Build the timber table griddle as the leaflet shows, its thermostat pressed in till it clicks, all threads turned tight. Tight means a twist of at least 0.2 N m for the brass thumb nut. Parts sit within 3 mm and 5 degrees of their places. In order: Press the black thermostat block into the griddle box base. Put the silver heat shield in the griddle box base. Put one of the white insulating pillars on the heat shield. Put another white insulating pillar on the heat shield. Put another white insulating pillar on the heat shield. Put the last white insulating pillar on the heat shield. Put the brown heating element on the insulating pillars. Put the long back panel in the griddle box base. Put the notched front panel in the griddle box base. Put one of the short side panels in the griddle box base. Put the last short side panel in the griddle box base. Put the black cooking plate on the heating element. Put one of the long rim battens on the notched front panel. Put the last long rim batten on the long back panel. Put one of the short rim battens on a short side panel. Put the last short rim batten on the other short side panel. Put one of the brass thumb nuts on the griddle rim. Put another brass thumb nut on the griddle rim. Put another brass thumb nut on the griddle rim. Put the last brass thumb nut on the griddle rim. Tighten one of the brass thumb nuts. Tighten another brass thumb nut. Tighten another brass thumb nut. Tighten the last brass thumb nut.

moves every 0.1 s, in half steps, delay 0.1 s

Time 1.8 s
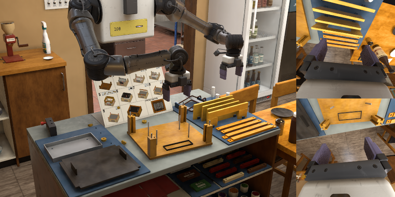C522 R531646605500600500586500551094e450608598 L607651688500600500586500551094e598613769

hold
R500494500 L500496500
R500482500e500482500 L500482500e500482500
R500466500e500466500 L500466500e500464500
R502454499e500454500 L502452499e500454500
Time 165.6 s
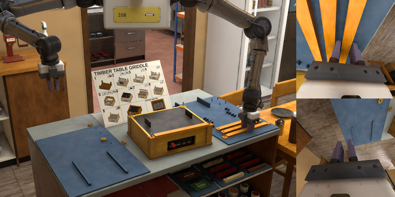C522 R405633593500600500591500542015e342563639 L625710652500600500551500414028e631587678

L500500500500500500472
L500500500
hold
hold
hold
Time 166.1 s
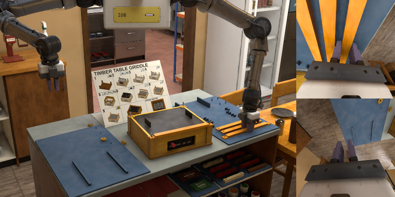C522 R405633593500600500591500542015e342563640 L625710652500600501551500414022e631587678

hold
hold
hold
L500486500
L500468500
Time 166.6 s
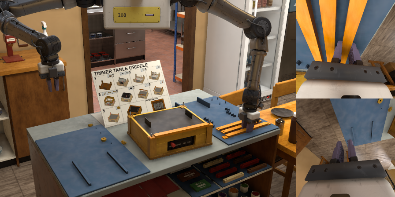C522 R405633593500600500591500542015e342563640 L625710652500600501551500414021e631587678

L503446501
L501428502
L500410500
L500400500
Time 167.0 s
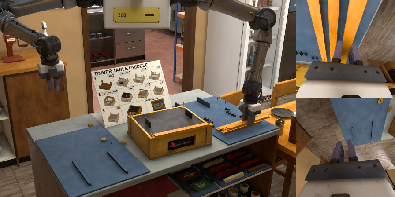C522 R405633593500600500591500542015e342563640 L625697652501600500551500414021e635576678

L500394500
L500394500
L500392500
L500394500
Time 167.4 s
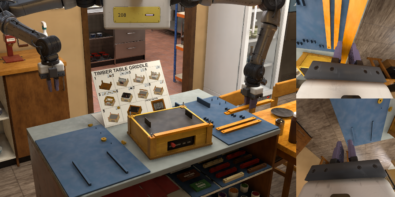C522 R405633593500600500591500542015e342562640 L625675652501600500551500414021e640553670

L500398500
L500408500
L501430502
L501454502
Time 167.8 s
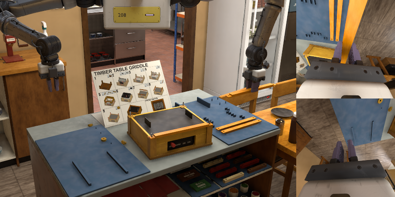C522 R405633593500600500591500542015e342563640 L625654652501600500551500414021e639530660

L499478503
hold
hold
L502500499
B499500501
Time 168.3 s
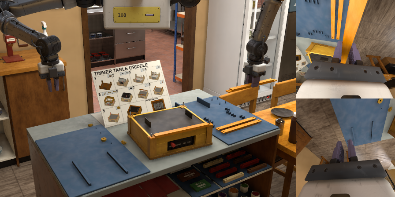C522 R405633593500600500591500542015e342563640 L625650652500600500551500414021e638523659

B492496511
B480488528
B467481546
B457477557
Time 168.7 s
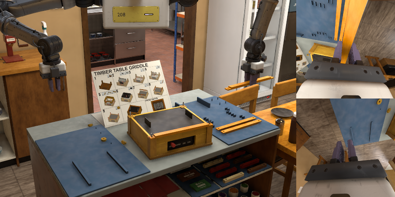C522 R406633593500600500588500547015e341563638 L624650664500600501555500417021e636523668

B453478561
B456481557
B465487545
B479493527
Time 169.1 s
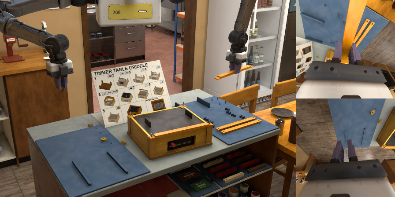C522 R412633600500600500579500561015e341563632 L614650707500600501569500427021e626523711

hold
hold
hold
hold
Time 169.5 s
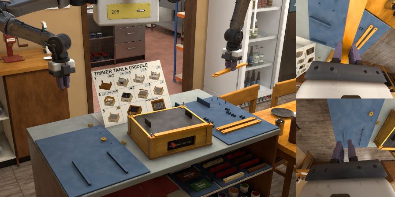C522 R413633601500600500577500563015e341563630 L612650713500600500571500429021e622523723

hold
hold
hold
L489502491500502500500
L474508477500504500500
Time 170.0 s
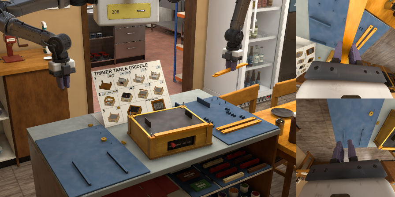C522 R413633601500600500577500563015e341563630 L612650713500600501571500429021e622523723

L451514459500508500500
L432518446500510500500
L419520438500510500500
L414522435500512500500
